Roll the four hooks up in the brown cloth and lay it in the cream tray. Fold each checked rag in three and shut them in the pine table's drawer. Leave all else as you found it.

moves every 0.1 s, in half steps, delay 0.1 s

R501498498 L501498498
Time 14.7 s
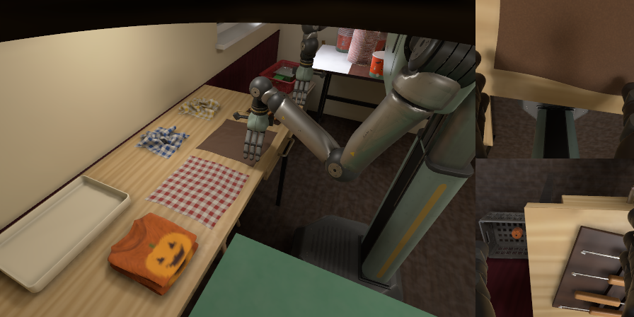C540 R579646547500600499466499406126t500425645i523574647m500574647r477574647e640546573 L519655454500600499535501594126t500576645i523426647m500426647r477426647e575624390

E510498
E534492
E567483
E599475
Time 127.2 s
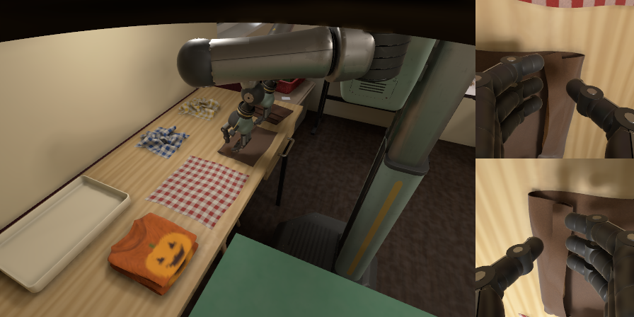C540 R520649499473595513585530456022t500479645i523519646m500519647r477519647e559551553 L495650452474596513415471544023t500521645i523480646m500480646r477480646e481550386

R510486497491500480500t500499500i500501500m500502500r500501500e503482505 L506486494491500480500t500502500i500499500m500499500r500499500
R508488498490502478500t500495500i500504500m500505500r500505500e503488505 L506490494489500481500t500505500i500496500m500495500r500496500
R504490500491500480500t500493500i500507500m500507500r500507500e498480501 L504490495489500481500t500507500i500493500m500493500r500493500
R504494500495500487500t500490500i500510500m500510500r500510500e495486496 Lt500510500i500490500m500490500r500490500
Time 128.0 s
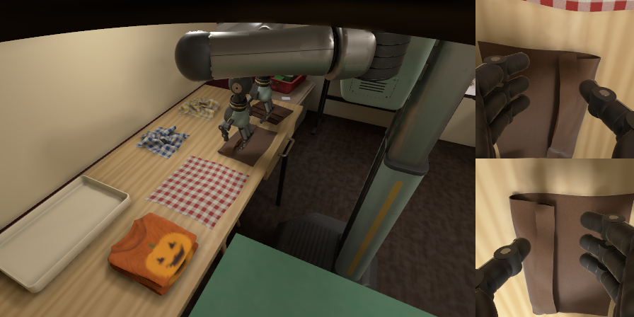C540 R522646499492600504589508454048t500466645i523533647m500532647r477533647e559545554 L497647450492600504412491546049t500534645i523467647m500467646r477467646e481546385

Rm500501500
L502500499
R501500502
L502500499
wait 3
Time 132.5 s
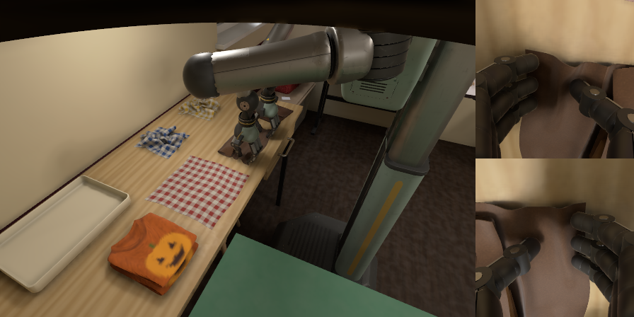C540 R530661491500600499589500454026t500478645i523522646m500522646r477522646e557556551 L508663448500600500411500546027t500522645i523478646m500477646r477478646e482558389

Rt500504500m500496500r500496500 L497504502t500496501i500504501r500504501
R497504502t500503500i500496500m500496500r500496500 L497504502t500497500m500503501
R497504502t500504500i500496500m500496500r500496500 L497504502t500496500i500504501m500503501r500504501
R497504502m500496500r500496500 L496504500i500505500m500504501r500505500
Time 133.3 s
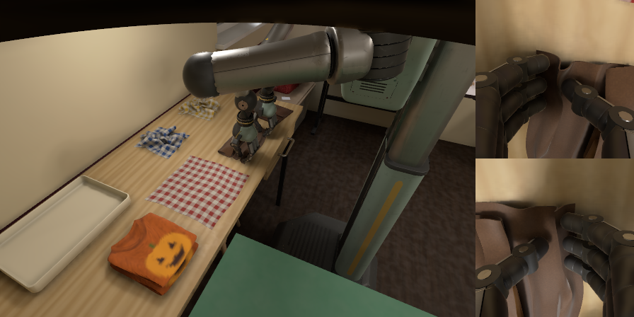C540 R529661492499600500589500454011t500486645i523514647m500514647r477515647e557556550 L506663449500600500411500546010t500514645i523487646m500486646r477487646e482558389

Rt500504500i500495500m500495500r500495500 L496504500t500495500i500504500m500504500r500504500
R498504501t500506500i500495500m500495500r500495500 Lt500495500i500504500m500504500r500504500
R498504501i500495500m500496500r500496500 L497504499i500504500m500504500r500504500
Rt500506500i500495500m500495500r500495500 Lt500495500i500504500m500504500r500504500
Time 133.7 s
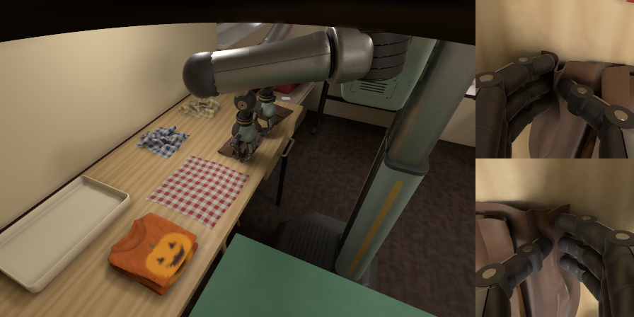C540 R528661493499600500589501454003t500490645i523509647m500511647r477510647e557556550 L505663449500600500411500546003t500510645i523491646m500489646r477491646e482557389

Rt500506500i500495500m500497500r500495500 Lt500495500i500504500m500504500r500504500
Rt500501499i500495500m500499499r500495500 Li500504500m500505500r500504500
R501506502i500495500m500499499r500495500 Lt500499500i500504500m500501500r500505500
Ri500495500r500494500 Lt500500499i500504500r500505500
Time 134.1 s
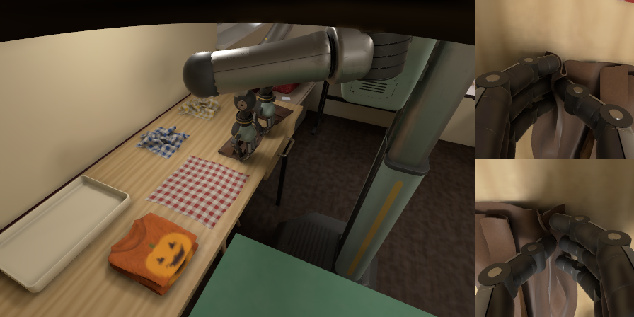C540 R528661493499600500589501454002t500492645i523504647m500512647r477506647e557555550 L505662449500600500411499546001t500508646i523496646m500490647r477495646e482557389

Rt500502499i500499499r500499499 Li500504500r500505500
Rt500507498i500498499m500497499r500498499 Lt500494498i500500499m500504499r500501499
Rt500511496i500496498m500495499r500497498 Lt500490496i500501498m500506498r500502498
Rt500512495i500495498m500494498r500495498 Lt500487495i500502498m500507498r500502498
Lr500503498
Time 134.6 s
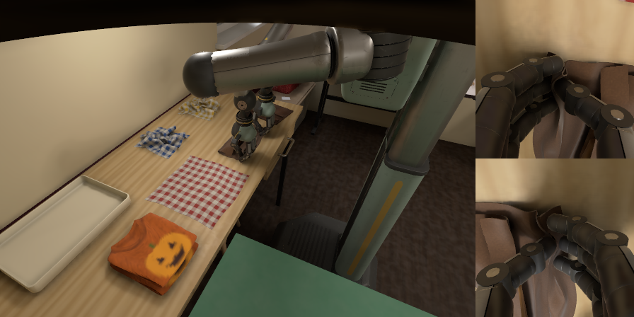C540 R528661493499600500589501454001t500493645i523502646m500511647r477504647e557555550 L505663449500600500411499546000t500508645i523498645m500490647r477498646e482557389

Ri500497498
hold
hold
hold
hold
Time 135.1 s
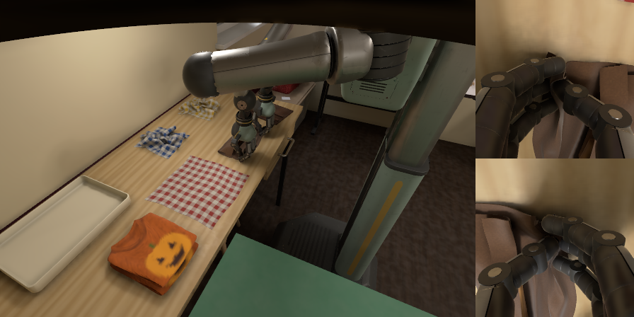C540 R528661493499600500589501454000t500494644i523498644m500512647r477503646e557555550 L505663449500600500411499546000t500507645i523500644m500489647r477498645e482557389

R506504499t500512494i500498499m500491497r500494497 L502504496t500486493i500502499m500509497r500504498
R509504499t500520488i500494497m500487495r500490495 L504504495t500478488i500506497m500514495r500508496
R509504499t500525484i500491495m500484493r500487493 L506504494t500473483i500509495m500517493r500511494
R509504499 L508502493
R511502498 L508502490i500505498
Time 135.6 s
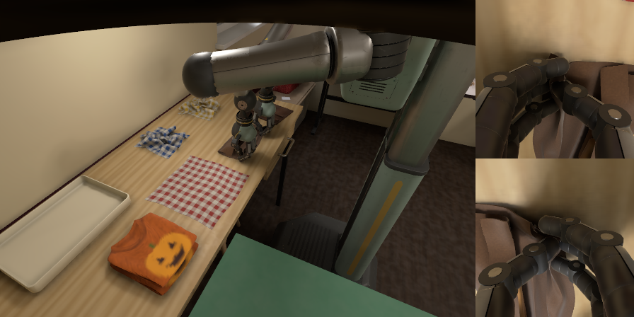C540 R528661492499600500589501454000t500495644i523494642m500512646r477501645e557556551 L505663449499600501411499546000t500506645i523504642m500489647r477500645e482557389

R512502500i500498499r500490495 L508502490t500475484i500501500
R512502500t500517490i500504502m500486496r500495497 L507502491t500482489i500496502m500514495r500504497
R510502501t500505497i500512505m500491498r500501500 L505502492t500493496i500490505m500509498r500498500
R510502501t500493501i500520507m500498500r500510502 L505502492t500506500i500482506m500502500r500490502
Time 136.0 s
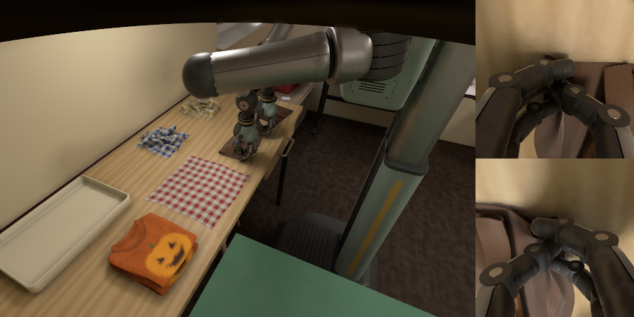C540 R530661492499600499589501454000t500496644i523490640m500513646r477501645e557556551 L507662449500600501411499546000t500505645i523508640m500488647r477500644e482558389

R509502499501500497500t500495501i500515505m500494500r500506502 L507502491t500504501i500487505m500505500r500493503
R509502499t500491501i500516504m500498500r500509501 Lt500507500i500487503m500501499r500490502
R506502499t500494501m500497500r500504501 L506502494t500504500i500494501m500501500r500496501
R506502499t500491501i500507501m500502500r500507501 L506502494t500507500i500494501m500497500r500494500
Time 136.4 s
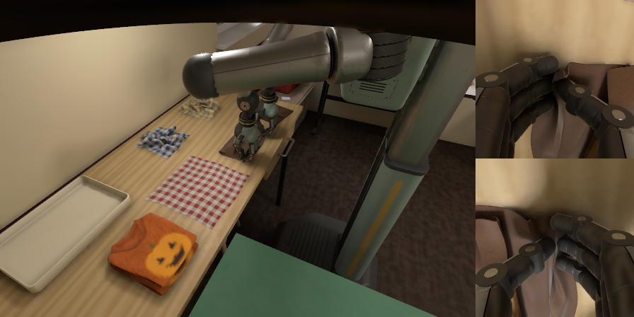C540 R531661492500600500589500454002t500490645i523509646m500509647r477509646e557556551 L508663448499600500411499546002t500511645i523492646m500491646r477492646e482558388

R508502498t500494501i500502500m500502500r500505501 L507502496t500504500i500498500m500498500r500496500
R508502498t500492500i500503499m500507500r500508500 L507502496t500507500i500496500m500493500r500493500
R508502498t500495500i500501500m500505501 L507502496i500498500r500494501e499496503
R506502499t500492500i500504500m500509501r500510501 Lt500508500i500495500m500490501r500491501
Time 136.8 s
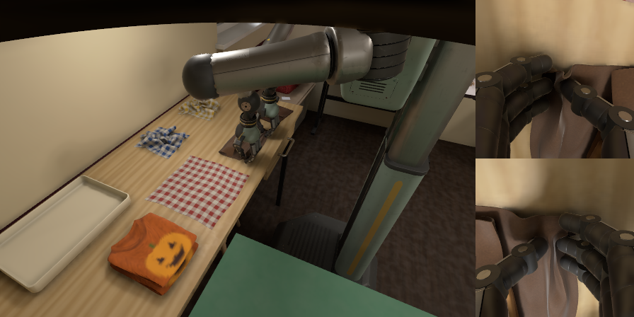C540 R532661491500600500589500454009t500484645i523513647m500511646r477512646e557556551 L509663447499600500411499546007t500515645i523488647m500490646r477489646e482558388

R506502499t500494500r500508501 L505502497
R508502498t500492499i500506500m500512500r500510500 L507502496t500509500i500492500m500489501r500489501
R508502498i500504500 L506502494i500495500r500490501
R508502498t500494500i500507500m500512500r500510500 L506502494i500493500m500488501r500488501
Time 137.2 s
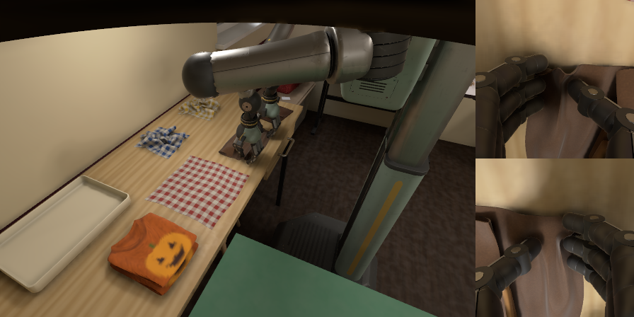C540 R533661491500600500589500454022t500477645i523516646m500517646r477520646e557556551 L510663447500600500411499546022t500522645i523484646m500483646r477482646e482557388

R507502496i500508500m500511500r500509500 L507502496t500501500m500489501r500489501
R509502495t500497501i500512500m500513500r500511501 L507502496t500503500i500493500m500487500r500487500
R510502497i500511500m500511500r500510501 L509502495t500502500i500495500
R508502498t500494500i500509500m500512500r500511501 Lt500505500i500493500m500488500r500488500
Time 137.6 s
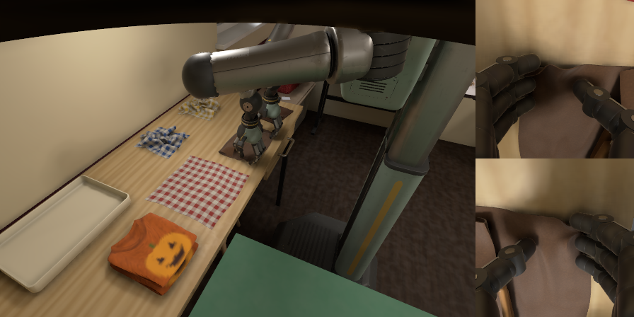C540 R534662490500600500589500454041t500472645i523526646m500530646r477530646e557557550 L510663446500600500411500546038t500527645i523476646m500471646r477471646e482558388

R508502498t500493500i500505500m500510500r500510500 L507502496t500506500i500493500m500489500r500488500
Rt500492499i500502500m500507500
Rt500494500m500503501r500506501 Li500495500m500494501r500493501
Rt500499500m500504501 Li500496500m500498501r500497501
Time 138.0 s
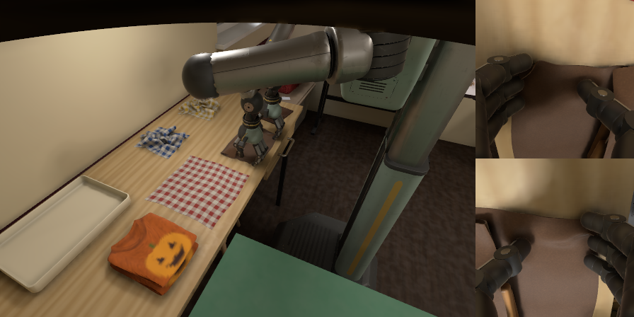C540 R534662490500600499589500454055t500467645i523532646m500540646r477537646e557557551 L511663446500600500411500546052t500532645i523470646m500462646r477462646e482558388

Rt500511499i500496500m500496501r500496501 Lt500496500i500501500r500500501
Rt500522495i500491498m500489499r500489499 Lt500490498i500506499m500505500r500505500
Rt500530490i500485497m500483498r500483498 Lt500482496i500511499m500509500r500509500
Rt500494501i500502500m500493500r500496500 Lt500482495i500511498m500511499r500511499
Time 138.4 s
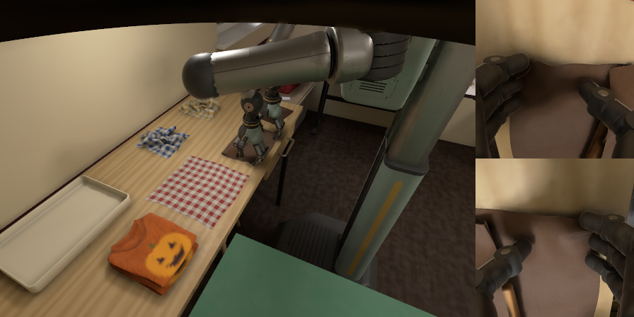C540 R535661490500600499589499454042t500476643i523527646m500536646r477533646e557557551 L511663446500600500411500546048t500528644i523471646m500462646r477462646e482558388

R502502499501500502500m500498501r500501501 Lt500508502i500496501m500505501r500505501
R502500499i500510502m500503502r500506502 Lt500514503i500492501m500502501r500502501
Rm500503502
Rm500503502r500505502 Lr500499501
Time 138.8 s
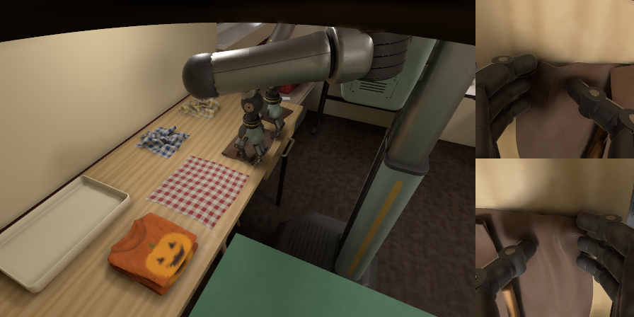C540 R534661490500600499589500454043t500469645i523531646m500529646r477529646e558557551 L511663446500600500411500546042t500528644i523471646m500469646r477469646e482558388

R503502501m500504501r500505501 Lm500500501
Rt500499500m500504501r500505501
Rm500504501r500505501
Rm500504501 Lr500498501
hold
Rm500505501r500504501 Lt500501500m500499501
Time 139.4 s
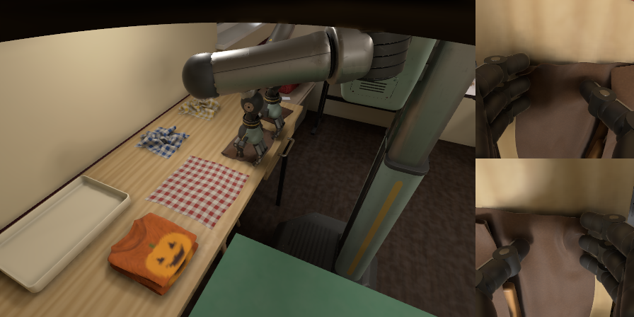C540 R534661490500600499589500454047t500466645i523532646m500531647r477532647e558557551 L511662446500600500411500546047t500533645i523468646m500469647r477469647e482558388

R504498500 L502498499r500497501
R504490500t500499500r500504500 L503490498i500499500m500498501
R504482500m500503500r500503500 L503482498r500497500
R505476497i500501500m500500499r500500499 L503476498t500501500m500499499r500499499
R505480497m500498499r500498499 L504480495i500499500r500500499
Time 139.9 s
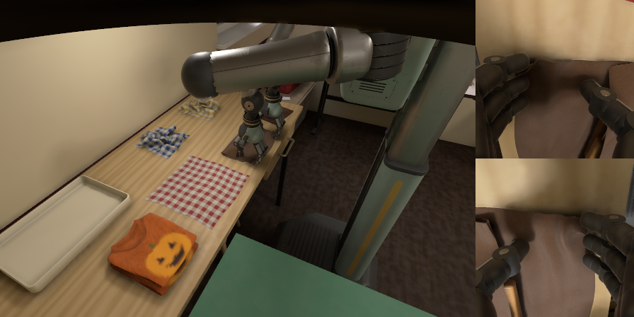C540 R535659490500600500589500454052t500466645i523532646m500535648r477536647e558556551 L512661446500600500411500546049t500534645i523468646m500467648r477466647e482557388

R506484499500502500500 L504484495500498500500m500500499
R506490499500514500500r500498500 L505490497500486500500r500501500
R505496497500526500500 L504496500500474500500
R505498497500532500500 L506498499500468500500
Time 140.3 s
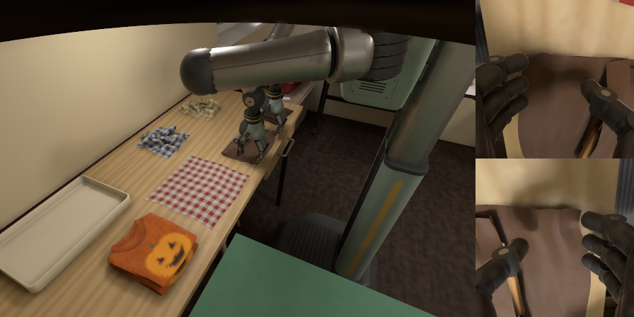C540 R536656490500600500585500448050t500466645i523533646m500534647r477534646e558554552 L512657445500600500408500539049t500534645i523467646m500467647r477467647e482555387

R505498497500534500500e499502498 L506498499500466500500
R504498495500534500500 L506498499500464500500
R504498495500534500500 L508498498500466500500e498492504
R506498494500534500500 L509498499500466500500e495478512
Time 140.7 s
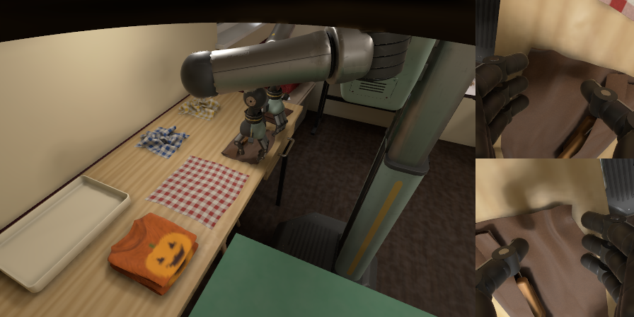C540 R536656489500600500572500430050t500466645i523533646m500534647r477533647e558555551 L513657445500600500402500517049t500534645i523467646m500467647r477467647e482556387

R506498494500534500500e495492496 L507498500500466500500e497488511
R504498495501534502500e488482491 L509498499500468500500
R504498495501534502500 L509498499502466499500
R505498492500534500500 L508498498502466499500
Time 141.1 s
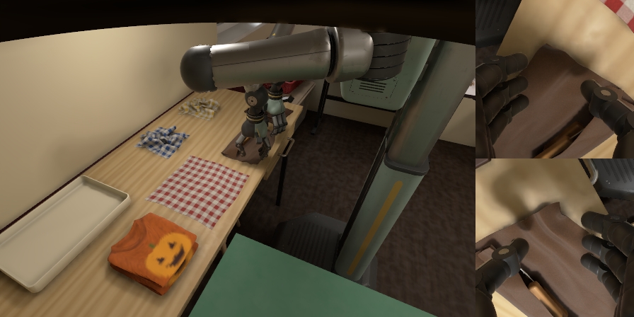C540 R537656488500600500551500414050t500466645i523533646m500534647r477533647e557553550 L515657445499600500400499491049t500534645i523467646m500467647r477467647e482554388

R505498492500534500500e498502501 L508498498500466500500
R506498494498532501500e499500498 L509498499500466500500
R506498494500534500500 L510498501500466500500
R504498495500534500500 L507498500500466500500e499490510
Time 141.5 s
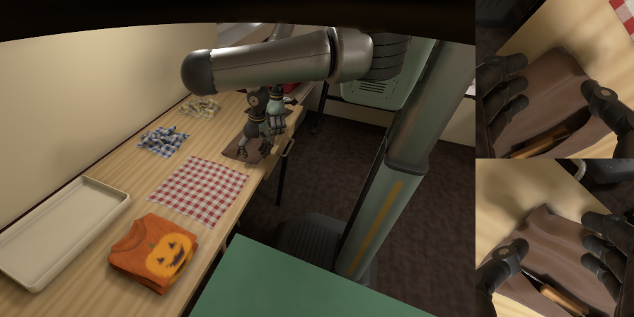C540 R538655487500600500527500404050t500466645i523533646m500534647r477533647e556554550 L516657445500600500406500466049t500534645i523467646m500467647r477467647e482556388

R503498494500534500500e495496496 L507498500500468500500e497478515
R504498495500534500500e490486492 L507498500500468500500
R504498495500534500500 L508498498500466500500
R505500492500534500500e496498498 L508500498502466499500
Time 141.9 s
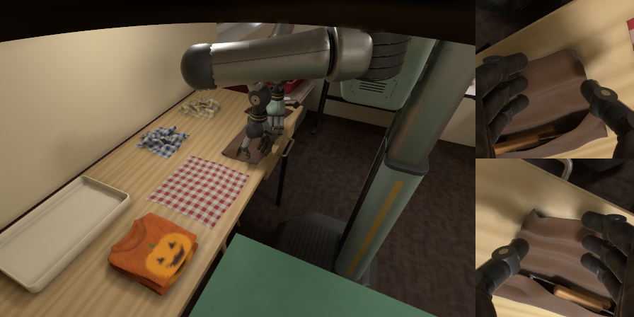C540 R538655486500600500501500400050t500466645i523533646m500534647r477533647e555553549 L517656445499600500418499443049t500534645i523467646m500467647r477467647e482554390

R505500492501534502500 L507498500502466499500
R504498495501532502500 L507498500500466500500e500502504
R504498495498534501500 L506498499500466500500
R503498498498534501500 L506498499500466500500
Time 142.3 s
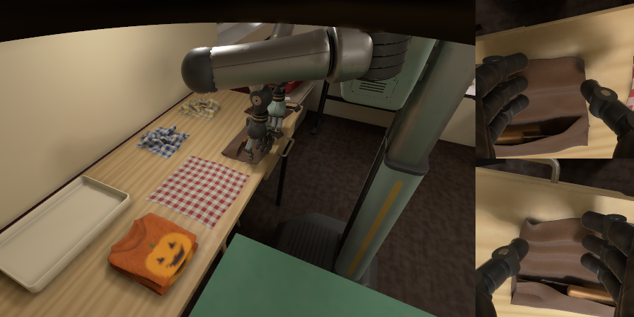C540 R539655484500600501475501403050t500466645i523533646m500534647r477533647e554553548 L519656445500600500436500423049t500534645i523467646m500467647r477467647e482555390

R503498498500532500500 L504498500500466500500e500492507
R502498496500522500500 L504500500500478500500
hold
hold
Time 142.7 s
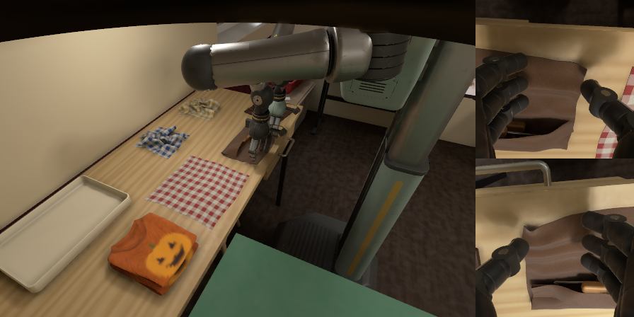C540 R539655484500600500454500411050t500466645i523533646m500534647r477533647e555555548 L519656445500600500455500411049t500534645i523467646m500467647r477467647e482554391

hold
R502504499 L502502499
R502508499 L503506501
R502510499 L501510502
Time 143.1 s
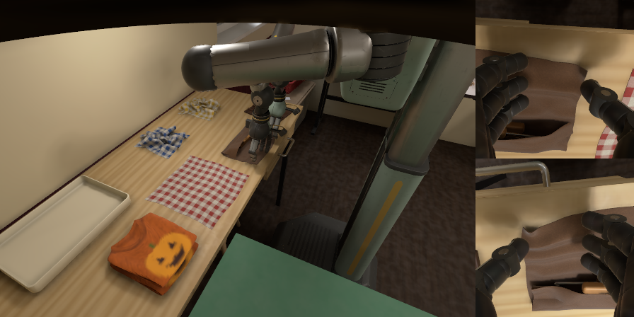C540 R539656484500600500454500411050t500466645i523533646m500534647r477533647e555556548 L519657445500600500454500411049t500534645i523467646m500467647r477467647e482555391

R500512500 L501512502
R500512500 L504512502
R500512500 L504514502
R500514500 L501514502
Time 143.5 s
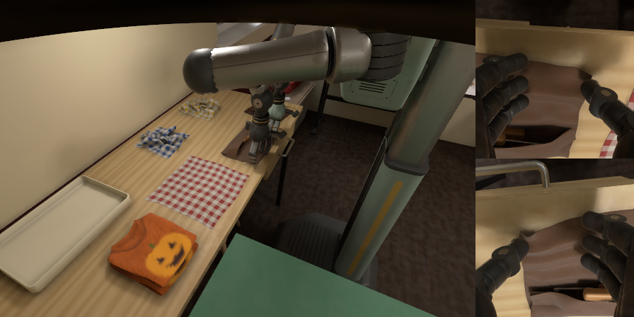C540 R539659484500600500454500411050t500466645i523533646m500534647r477533647e555558548 L520660445500600500454500411049t500534645i523467646m500467647r477467647e482557392

R499514498 L501512502
R499510498 L503510501
R500508500 L503508501
L503504501
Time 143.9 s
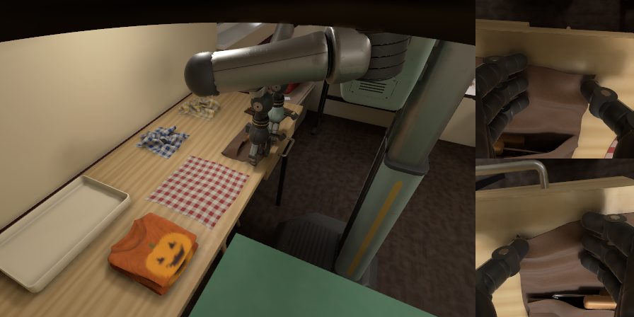C540 R538661484500600500454500411050t500466645i523532646m500533647r477533647e555559547 L520663446500600500454500411049t500534645i523467646m500467646r477467647e483559392

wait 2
Lr500499500
R502502499t500501500r500499500 Lt500499500r500501500
Rt500505499i500498500m500497500r500497500 L503502501t500495499i500502500m500502500r500503500
Rt500509498i500496499m500495499r500495499 Lt500490498i500504499m500504499r500505499
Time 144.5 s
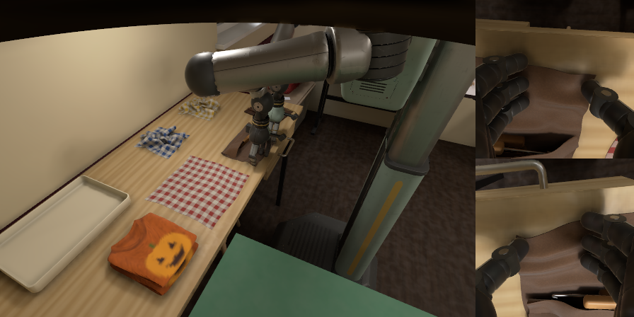C540 R538661484500600499454499411049t500466645i523532646m500533646r477532647e555559548 L520663446500600500454500411049t500535645i523467646m500468646r477468647e483559393

R501502497t500512498i500494499m500494499r500494499 L504502502t500488498i500506500m500505500r500506499
Rt500510498i500494499m500494499r500494499 Lt500490498i500506499m500506499r500506499
R502502499t500508499i500494500m500494500r500495500 L503502501t500492499i500506500m500506500r500505500
R502502499t500506499i500495500m500494500r500495500 L503502501t500494499i500505500m500507500r500505500
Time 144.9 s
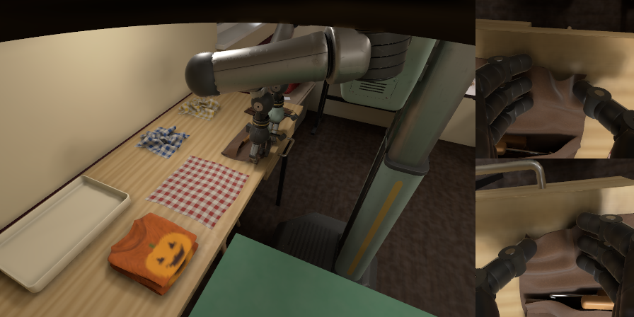C540 R538662483500600500454499411035t500476643i523527645m500529646r477527646e555560547 L520663447500600500454500411035t500524643i523473646m500471646r477474646e483559393

R502502499t500505499i500495500m500494500r500495500 Lt500494499i500505500m500507500r500505500
R502502499t500505500i500496500m500493500r500494500 L503502501t500495499i500505499m500507499r500505499
Rt500504500i500496500 Lt500495499m500507499r500505499
R503502501t500504500i500496500m500493499r500495499 L502502499i500504500m500507500
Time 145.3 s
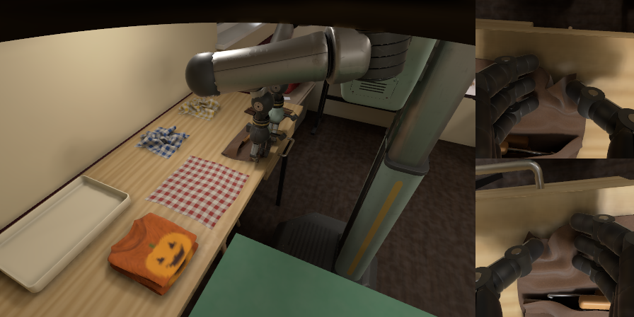C540 R538662482499600499454499411026t500482642i523522645m500525646r477523646e554560546 L520663447500600500454500411026t500518642i523479645m500475646r477479645e483559394

R503502501t500504499i500496500m500493499r500495499 L502502499t500497500i500503500m500507500r500503500
R502502499t500504499i500496500m500492499r500495499 Lt500497500i500503500m500507500r500503500
Rt500504499 L502502499t500497500i500503500m500507499r500503500
R503502501i500497500m500493499r500496500 Lt500497500i500503500m500507499r500503500
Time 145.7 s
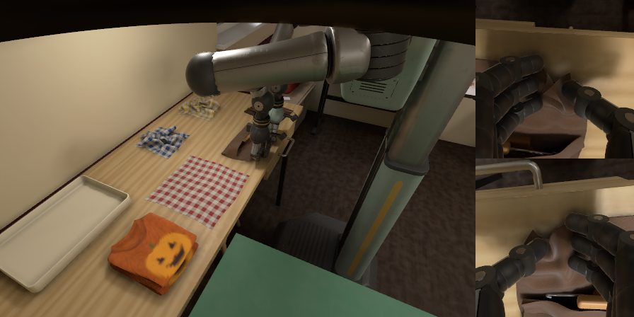C540 R538662482500600499454499411020t500485642i523518645m500523646r477519645e554560546 L520663448500600500454500411020t500515642i523482645m500477646r477482645e483559394

R503502501t500503500m500493499 L502502499t500497500m500507499r500503500
R502502499i500498500m500492499r500497500 Lt500497500i500503500m500507499
Rt500503500i500498500r500497500 L503502498t500497500m500508499r500503500
R503502501i500497500m500492499 Li500503500
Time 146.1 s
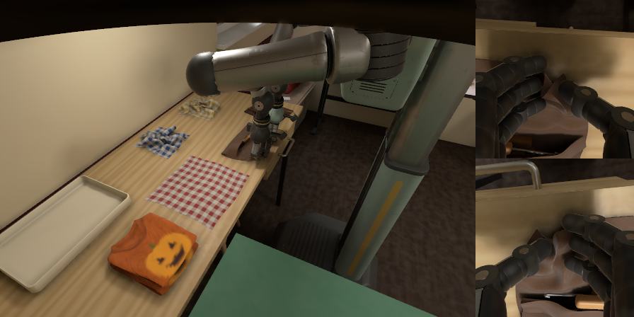C540 R537662482500600499454499411015t500488642i523515645m500521646r477515645e554560546 L521663448500600500454500411015t500512642i523484645m500480646r477485645e483559395

R503502501t500503500m500492499r500497500 L502502499t500497500m500508499r500503500
R502502499i500497500 Li500503500m500508499
Rt500503499m500492498r500497499 Lt500497500r500502500
R503502501i500497499m500492498r500497499 L502502496i500503500m500508499r500503500
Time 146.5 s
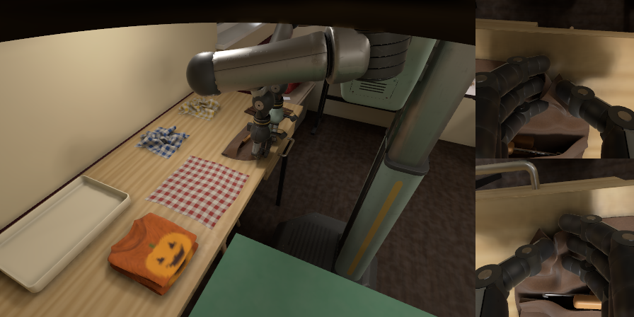C540 R537662481500600499454499411010t500491642i523512645m500518646r477512645e553560545 L521663449500600500454500411009t500509642i523488645m500482646r477488645e483559395

R503502501t500503499m500492498 L502504499t500497499
R502502499t500502500 L502504499i500502499m500508498
Lt500497499i500502499m500508498r500502499
R503502501i500499500m500493499r500499500 Lr500502500
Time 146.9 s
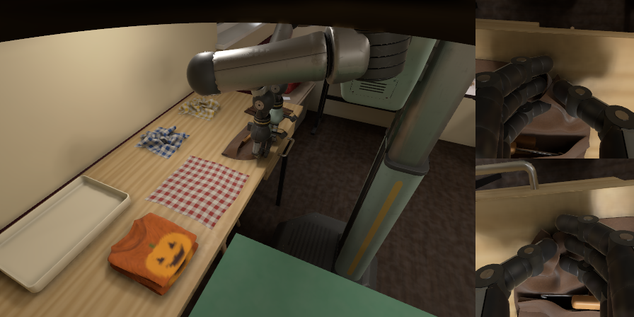C540 R537662481500600500454499411006t500493641i523510645m500516646r477510645e553560545 L521663449500600500454500411005t500507641i523490645m500485646r477491645e483560396

R503502501t500501500m500493499r500498500
Ri500499500 Li500501500
Rt500501500i500499500m500493499 Lm500508499r500501500
Rt500502500i500498500r500498500 Lt500499500i500501500
Rm500493498 L501502495i500501500
Rm500492498 L501504495r500501500
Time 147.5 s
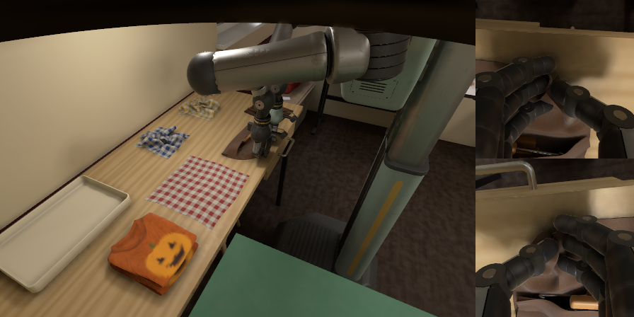C540 R537662480500600499454499411002t500495641i523508645m500515647r477508645e553560545 L521663450500600501454501411002t500505641i523492644m500486647r477493645e483560396

Rt500502500i500499500r500498500 Lt500498500i500502500m500508498
Ri500499500m500492498 Lr500502500
R504500502m500492498 L500500496
R501496502i500498500m500491498 L501496497i500501500m500508498
R499492498t500502500r500499500 L501492502t500497499i500501500m500508497r500502499
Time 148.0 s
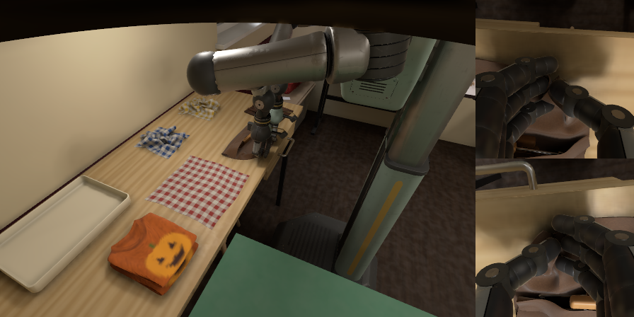C540 R537661480500600500454500411000t500496641i523507645m500513646r477506645e553560545 L521662449500600500454500411000t500505642i523494644m500487647r477494645e483559396

R496486498t500502499e492484495 L502488503
R497482499499492498500t500503499i500498500m500493498r500498500 L500484504498508497500i500501500
R496480500497484495500 L496480505498516492500m500508498
R492478502495480491500 L491476505498520492500
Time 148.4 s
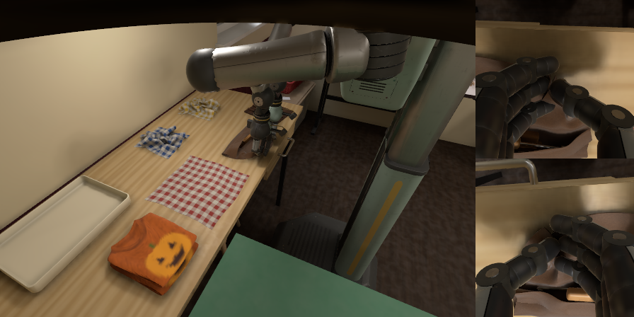C540 R536658480501600499458500409000t500496642i523505645m500511647r477505645e552557544 L521660450502600499450500413000t500505642i523494644m500488647r477494645e483558397

R490476506495480491500t500504499m500493498r500499500 L490476506498520492500
R488474507495480491500i500499500r500499500 L489476504498520492500i500501500m500508497e497472502
R488474507493480492500t500504499 L485474506495522491500r500502500e496470505
R488476507494480494500i500499500m500493498r500498500 L485476506495522491500
